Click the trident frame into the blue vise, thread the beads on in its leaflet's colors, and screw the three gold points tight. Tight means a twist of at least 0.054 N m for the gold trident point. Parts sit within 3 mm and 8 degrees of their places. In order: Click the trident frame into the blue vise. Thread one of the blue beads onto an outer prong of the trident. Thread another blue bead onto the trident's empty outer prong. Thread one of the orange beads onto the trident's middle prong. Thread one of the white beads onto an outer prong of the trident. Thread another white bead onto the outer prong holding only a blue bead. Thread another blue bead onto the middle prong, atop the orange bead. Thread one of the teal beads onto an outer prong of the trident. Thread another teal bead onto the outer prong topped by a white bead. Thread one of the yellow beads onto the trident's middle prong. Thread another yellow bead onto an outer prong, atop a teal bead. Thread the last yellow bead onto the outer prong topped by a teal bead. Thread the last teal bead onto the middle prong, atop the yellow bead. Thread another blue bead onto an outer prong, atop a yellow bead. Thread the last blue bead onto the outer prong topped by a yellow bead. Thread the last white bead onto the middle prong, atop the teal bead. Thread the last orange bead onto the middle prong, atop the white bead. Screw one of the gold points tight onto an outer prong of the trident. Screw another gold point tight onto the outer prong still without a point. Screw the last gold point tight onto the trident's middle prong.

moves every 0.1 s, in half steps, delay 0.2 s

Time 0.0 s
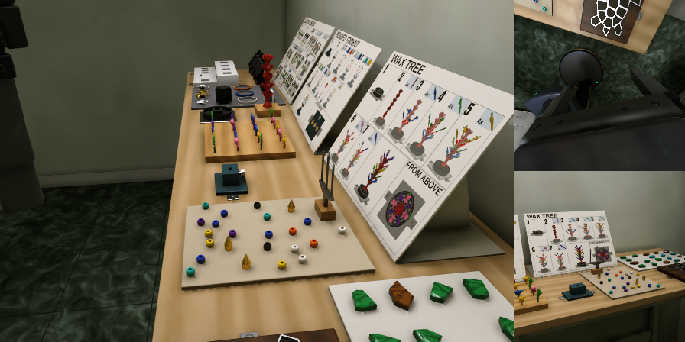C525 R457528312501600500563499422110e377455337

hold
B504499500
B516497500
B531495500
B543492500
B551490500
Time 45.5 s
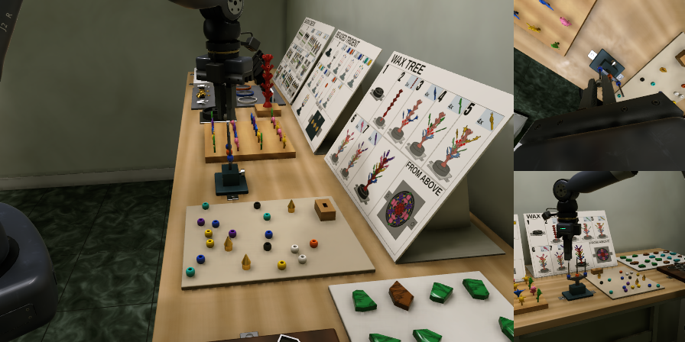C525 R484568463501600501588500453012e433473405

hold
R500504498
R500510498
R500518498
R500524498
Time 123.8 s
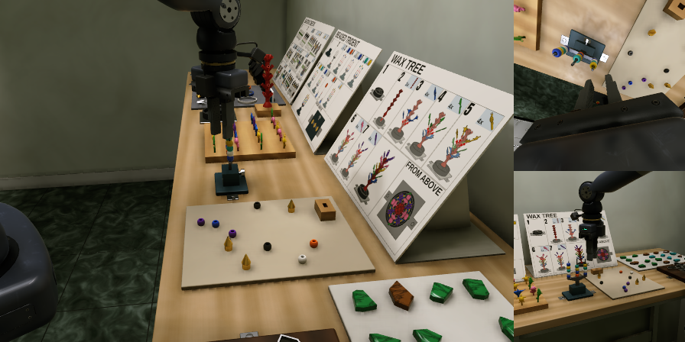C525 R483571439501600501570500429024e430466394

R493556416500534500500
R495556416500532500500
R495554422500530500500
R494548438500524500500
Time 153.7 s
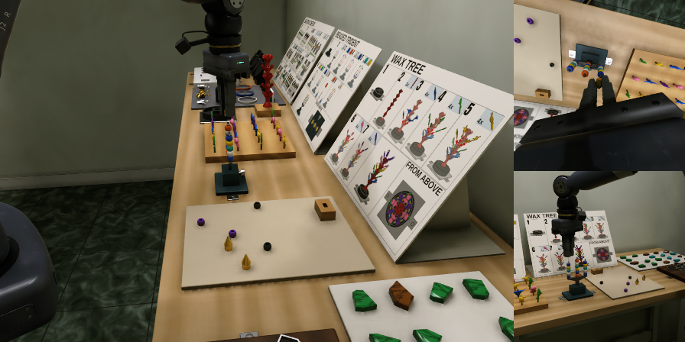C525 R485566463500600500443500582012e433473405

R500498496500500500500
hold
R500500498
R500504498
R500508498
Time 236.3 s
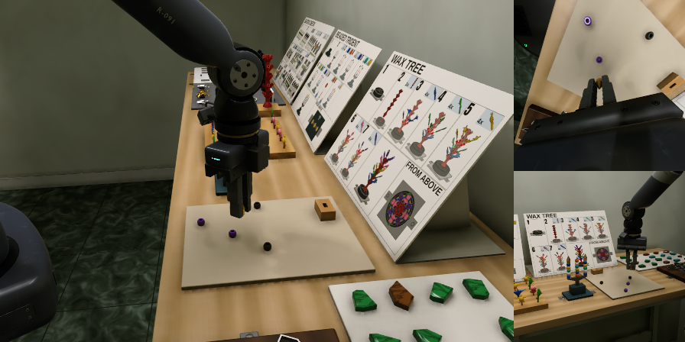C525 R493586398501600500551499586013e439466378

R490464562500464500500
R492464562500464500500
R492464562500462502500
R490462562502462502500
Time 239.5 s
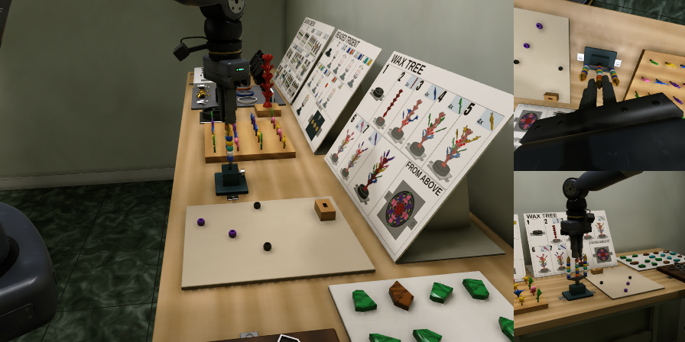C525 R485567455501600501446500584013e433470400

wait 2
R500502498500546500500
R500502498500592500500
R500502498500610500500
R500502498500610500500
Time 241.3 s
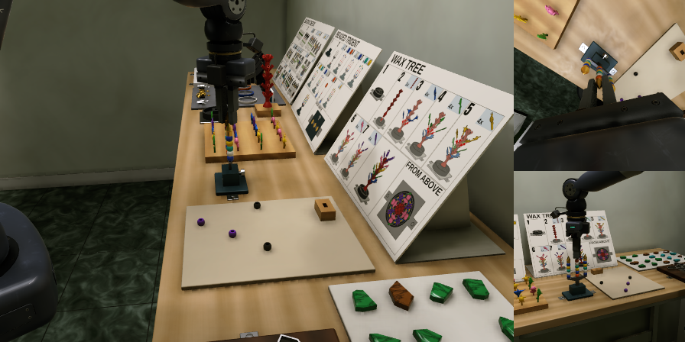C525 R486567455501600501583500444013e433471401

R500502498500612498500
R500502498500610500500
R500502498502610500500
R500502498502610500500
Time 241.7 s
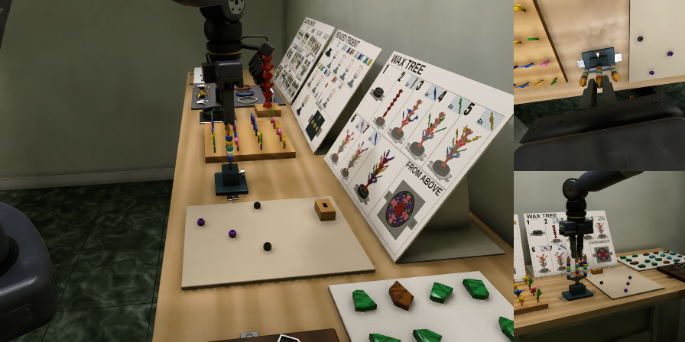C525 R486567455501600500514500401013e433470401

R500502498500610500500
R500502498500612500500
R500502498500612500500
R500502498500612500500
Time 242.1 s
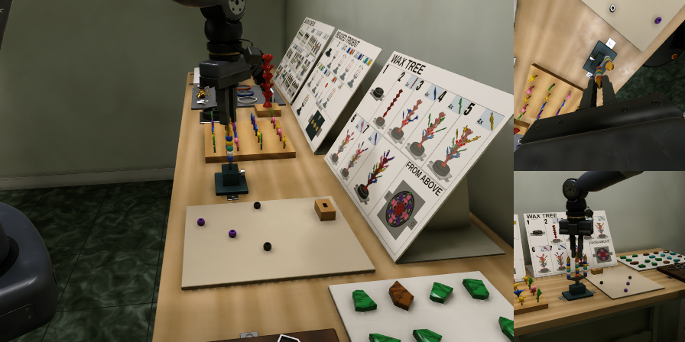C525 R486567455501600500437501422013e433471401

R500502498500612498500
R500502498500612498500
R500502498502612500500
R500502498502602500500
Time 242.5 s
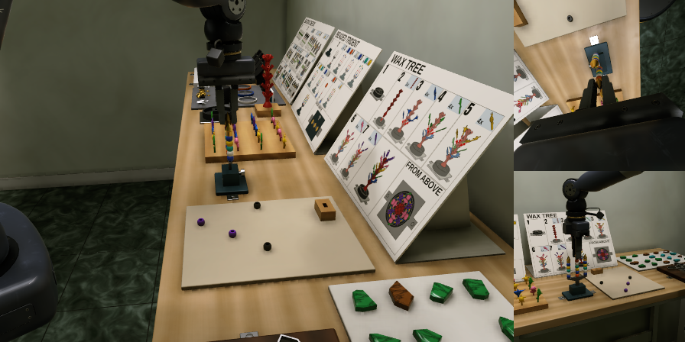C525 R485567455501600500400501495013e433471401

R500502498500564500500
hold
hold
hold
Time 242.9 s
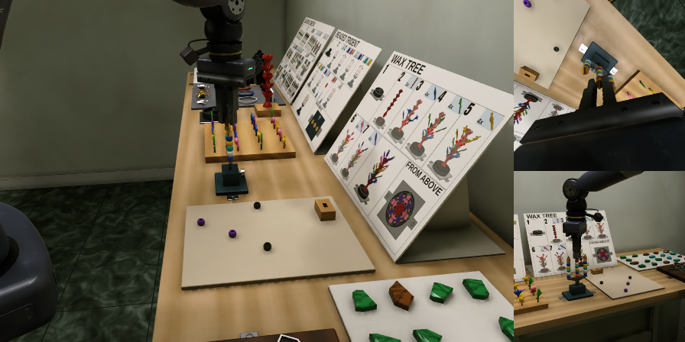C525 R485567455501600501414500552013e433470401

R500498498
R500496498
hold
hold
R500496498500500500510
R500496498500500500507
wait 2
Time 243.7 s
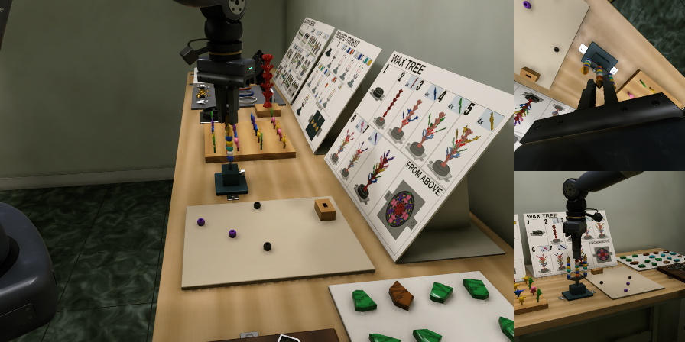C525 R486567455501600501415500552020e433470401

R500498498500476500500
R500498498500432500500
R498500498500400500500
R498500498500392500500
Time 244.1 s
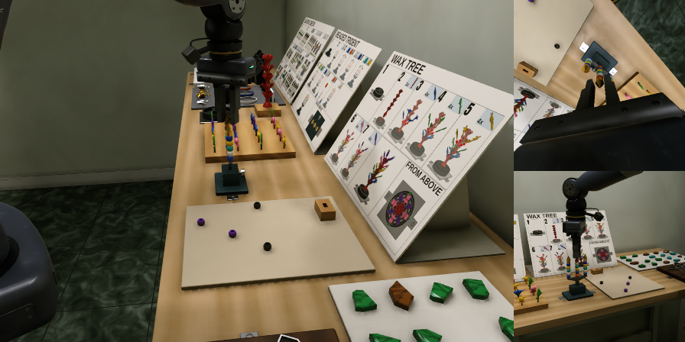C525 R486567455501600501408500539020e433470401

R498500498500390500500
R500498498500390500500
R500498498500390500500
R500498498500390500500
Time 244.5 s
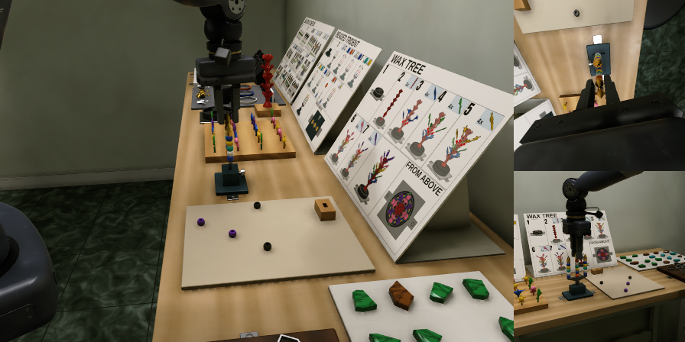C525 R485567455501600500409501459020e433470401

R500500498500390500500
R500500498500388500500
R498500498500390500500
R498498498500392500500
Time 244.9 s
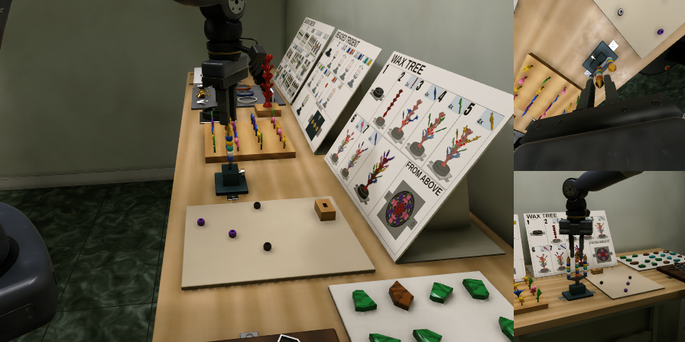C525 R486567455501600501469501405020e433470401

R500498498500390500500
R500500498500390500500
R500500498498392500500
R500498498498390500500
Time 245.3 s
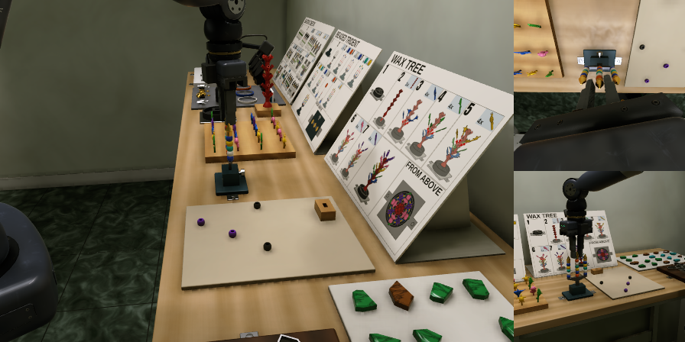C525 R486567455501600501550500413020e433470401

R500498498500390500500
R498498496500392500500
R498498496500390500500
R500500498500390500500
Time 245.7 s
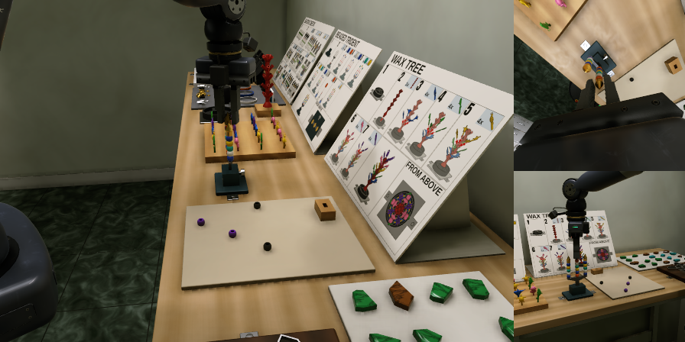C525 R486567455501600501598499479020e433470401

R500500498500390500500
R500500498500390500500
R500498498500388500500
R500498498500390500500
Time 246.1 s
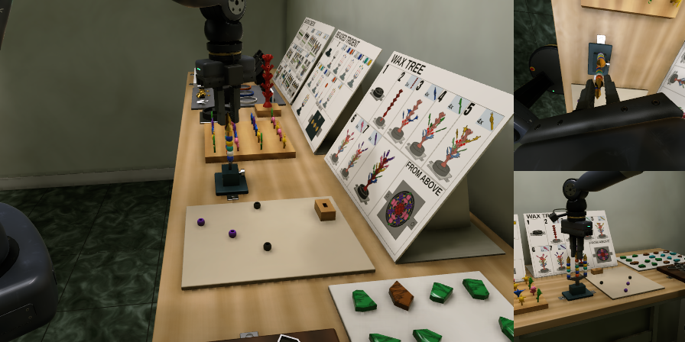C525 R486567455501600501582499558020e433470401

R498498498500392500500
R498500498500390500500
R498500498500388500500
R500498498500390500500
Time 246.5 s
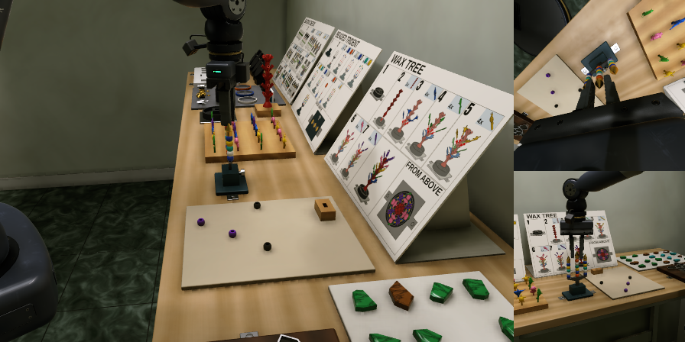C525 R486567455501600501511499599020e433470401

R500498498500414500500
R500498498500460500500
R500498498500490500500
hold
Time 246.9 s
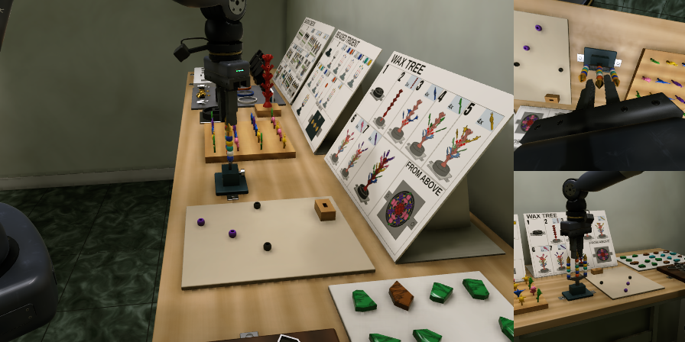C525 R486567455501600500446500584020e433471401

hold
R498500498500500500480
hold
hold
hold
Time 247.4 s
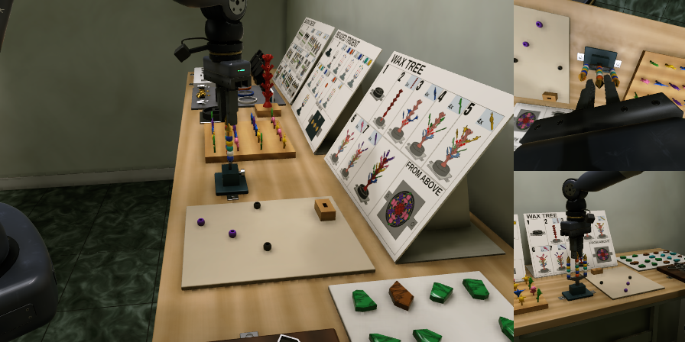C525 R486567455501600500444500583017e433471401

R500498498500526500500
R500498498500570498500
R500498498502600498500
R500498498502608500500
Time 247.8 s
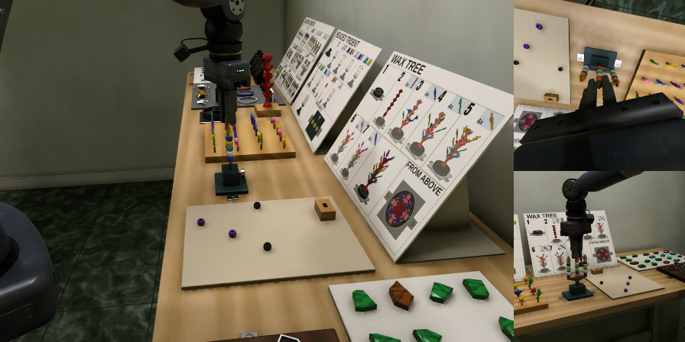C525 R486567455500600500451500587013e433471401

R500498498500610500500
R500498498500610500500
R500498498500610500500
R500498498500610500500
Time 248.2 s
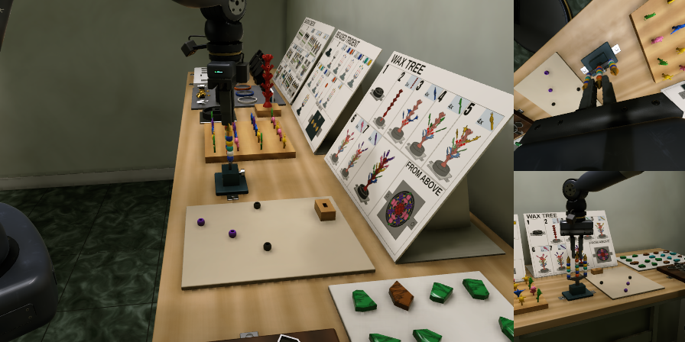C525 R486567455501600500527500596013e433471401

R500498498500610498500
R500498498502610498500
R500498498502610500500
R500498498500610500500
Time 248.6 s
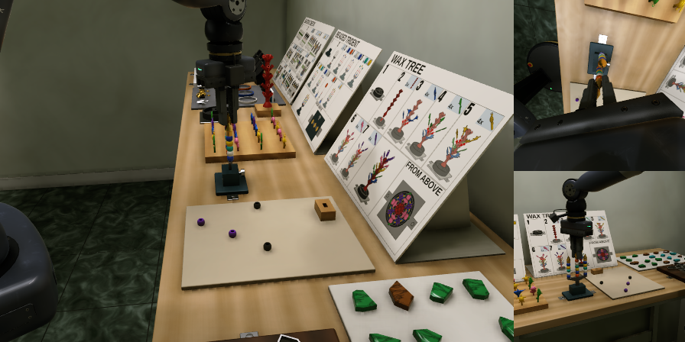C525 R486567455501600500590499545013e433471401

R500498498500610498500
R500498498500610498500
R500498498500610500500
R500498498500610500500
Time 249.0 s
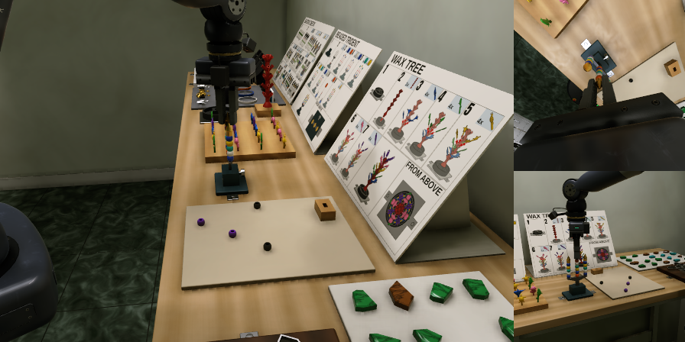C525 R485567455501600500593499463013e433470401

R500498498500610498500
R500498498500610498500
R500498498502610500500
R500498498502610500500
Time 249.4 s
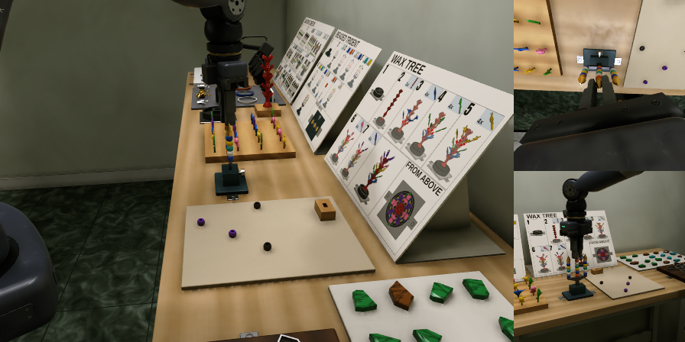C525 R485567455501600500535500406013e433471401

R500498498500608500500
R500498498500610500500
R500498498500610498500
R500498498500610498500
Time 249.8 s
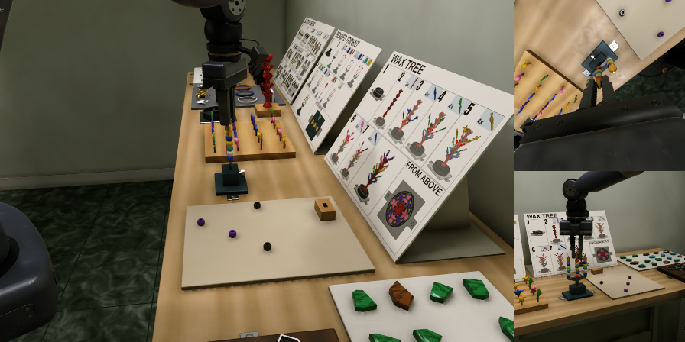C525 R485567455501600500454501411013e433471401

R500498498502610500500
R500498498502610500500
R500498498500608498500
R500498498500610498500
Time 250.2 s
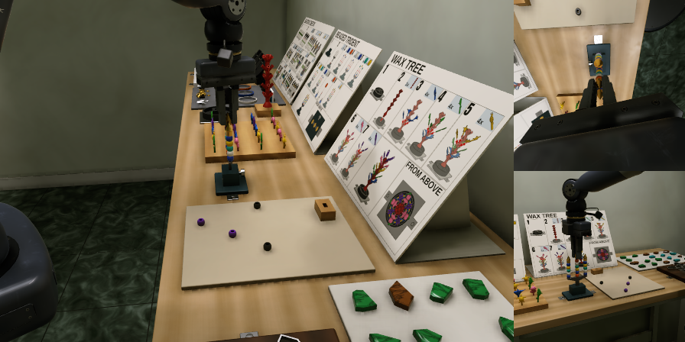C525 R485567455500600501403501475013e433471401

R500498498500586500500
R500498498500540500500
hold
hold
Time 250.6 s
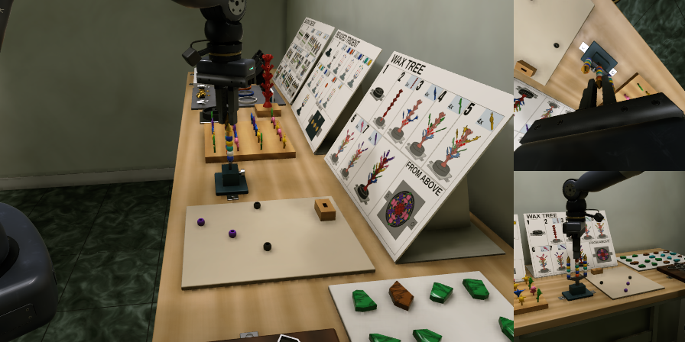C525 R486567455500600501413500549013e433471401

R500498498500500500510
R500498498500500500507
hold
hold
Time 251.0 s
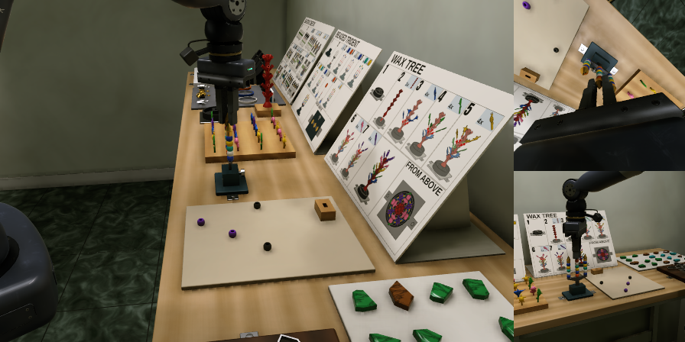C525 R486567455501600501415500553017e433471401

R498500498500492498500
R498500498500454500500
R500498498500412500500
R500498496500392500500
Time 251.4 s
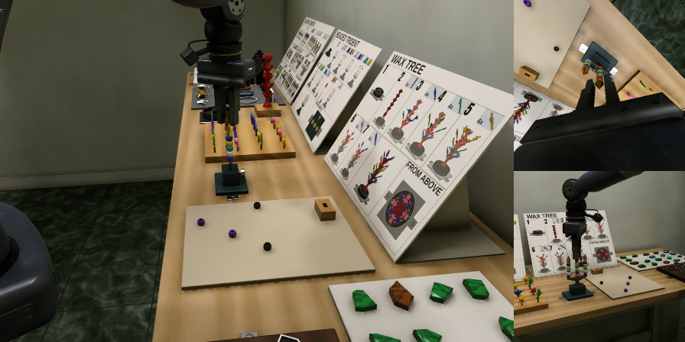C525 R485568455501600500412501547020e433471401

R500498498500390500500
R500498498500390500500
R500498498500390500500
R498498498500388500500
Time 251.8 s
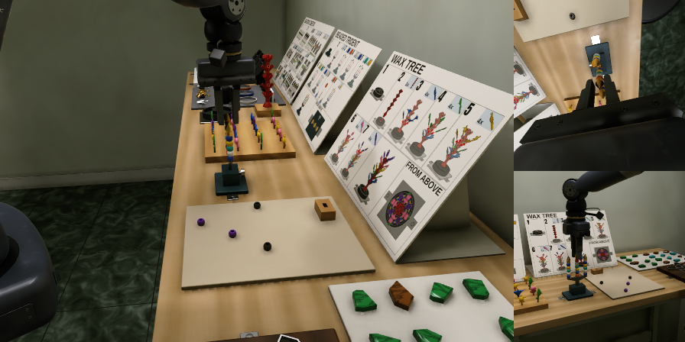C525 R486567455501600500405501470020e433471401

R498500498500390500500
R500500498500390500500
R500498498500392500500
R500498498498390500500
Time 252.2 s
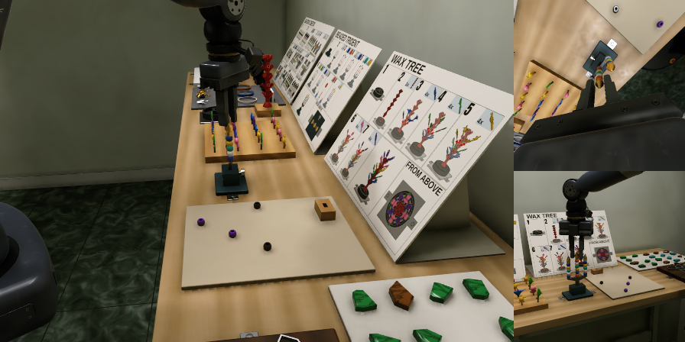C525 R485568455501600501460501409020e433470401

R498498498498390500500
R498500498500390502500
R500498496500390502500
R500498496500392500500
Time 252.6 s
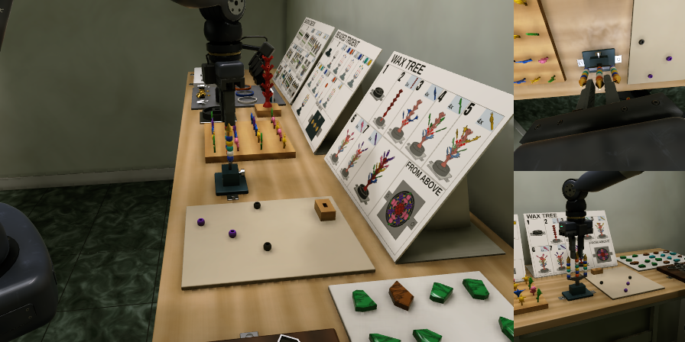C525 R485567455501600500541500409020e433471401

R500498498500390500500
R500498498500390500500
R500500498500390500500
R498498498500390500500
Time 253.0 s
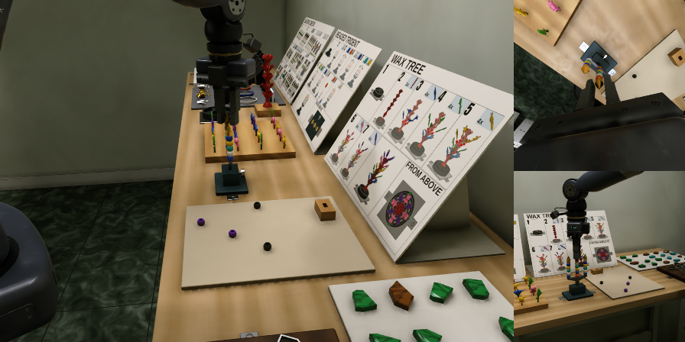C525 R486567455501600501595500469020e433471401

R498498498500390500500
R500498498500390500500
R500500498500390500500
R500500498500390500500
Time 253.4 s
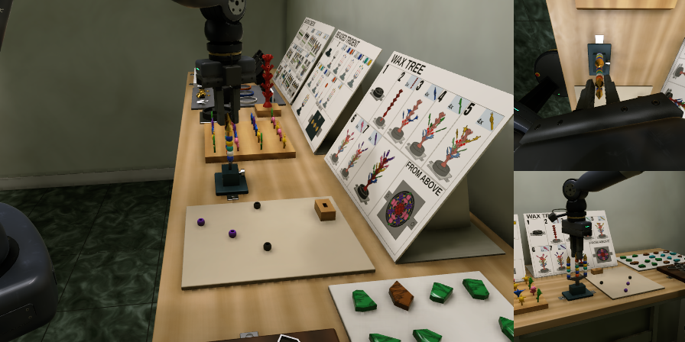C525 R485567455501600501587499549020e433471401

R498498498500392500500
R498498498500390500500
R500498498500388500500
R500498498500390500500
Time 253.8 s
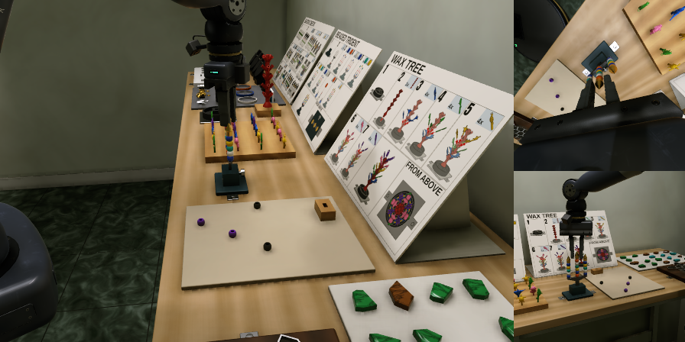C525 R485567455501600500522500598020e433471401

R500498498500398500500
R500498498500438500500
R500498498500478500500
hold
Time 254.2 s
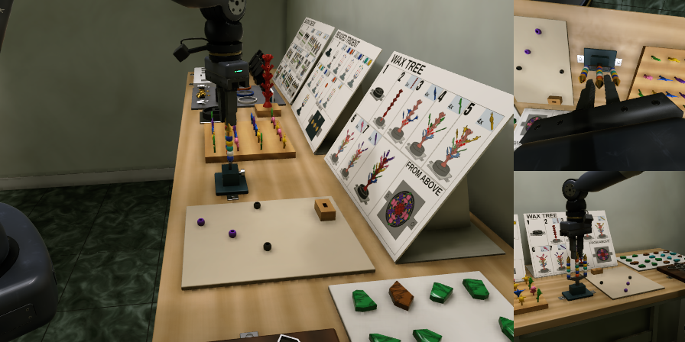C525 R486567455501600500448500585020e433471401

hold
R498500498502502500480
hold
R500498498
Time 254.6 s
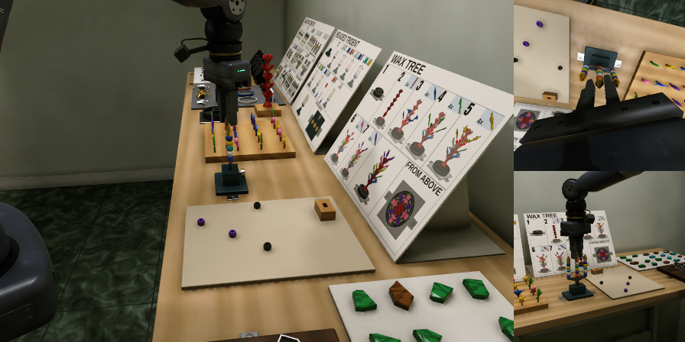C525 R486567455501600500444500583019e433471401

hold
R500498498500508500500
R500498498500546500500
R500498498500588500500
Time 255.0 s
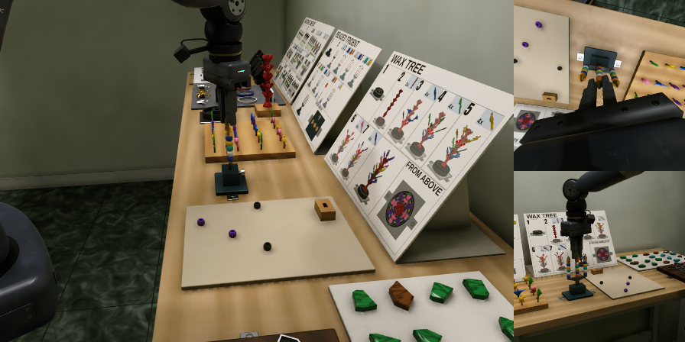C525 R486568455501600501445500584013e433471401

R500498498500606500500
R500498498500608498500
R500498498500610498500
R500498498500610500500
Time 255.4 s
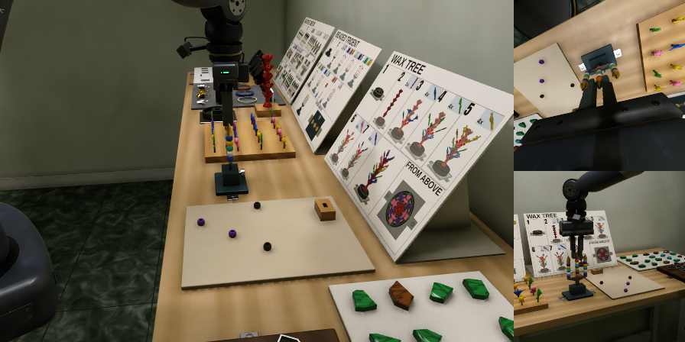C525 R486568455501600501507499600013e433471401

R500498498500610500500
R500498498502610500500
R500498498502610500500
R500498498500610500500
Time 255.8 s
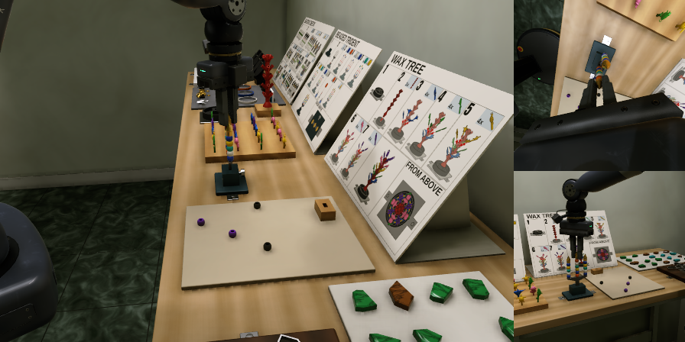C525 R486568455501600500579499562013e433471401

R500498498500610500500
R500498498500610498500
R500498498500610498500
R500498498500610500500
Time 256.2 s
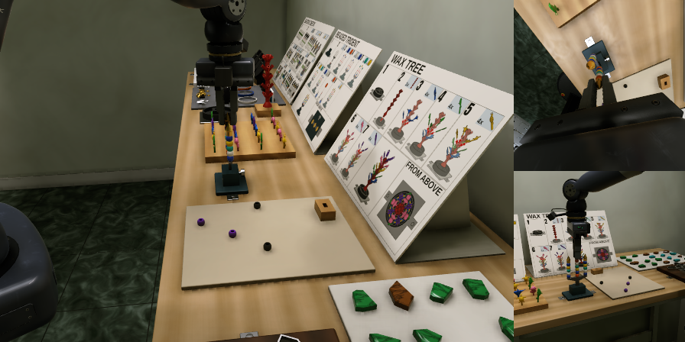C525 R485568455501600501599499483013e433471401

R500498498502610500500
R500498498502610498500
R500498498500610500500
R500498498500610500500
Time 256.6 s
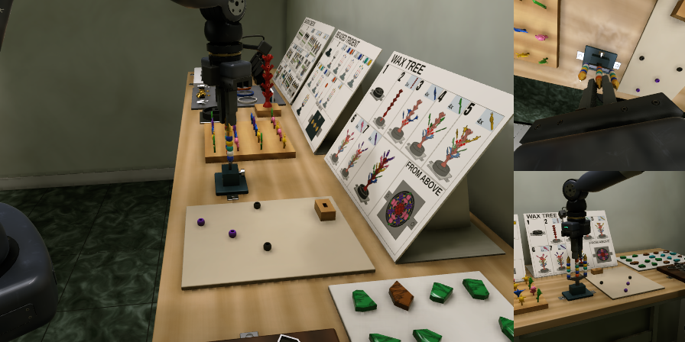C525 R485568455501600501554500416013e433471401

R500498498500610500500
R500498498500612500500
R500498498502612498500
R500498498500610498500
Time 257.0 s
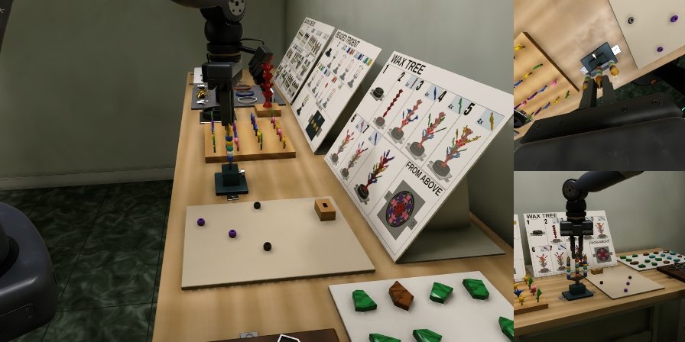C525 R485568455500600500474500404013e433471401

R500498498500608500500
R500498498502610500500
R500498498502610498500
R500498498500612500500
